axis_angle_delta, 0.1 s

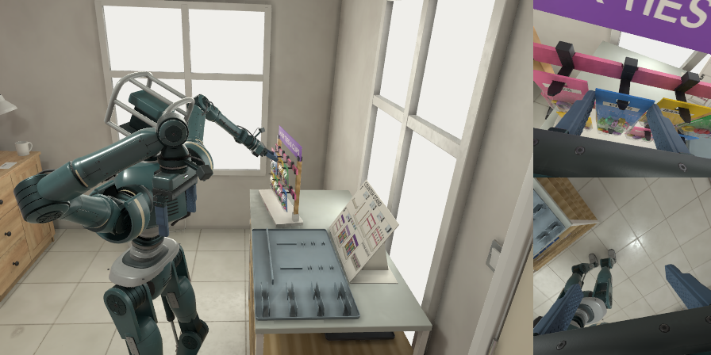R 333 -337 509, 1 0 -100, 0 -100 0, 110. L 218 773 280, 71 43 -56, 52 -85 0, 69. Base. Camera 753 -998 933, -28 88 -38, 95 32 3

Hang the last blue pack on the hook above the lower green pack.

right position: 0.0 0.0 0.0
left position: 0.1 0.0 0.0; rotation: 0.98 0.04 0.18 0.1; gripper: 6.5
base: 0.0 0.0 0.0
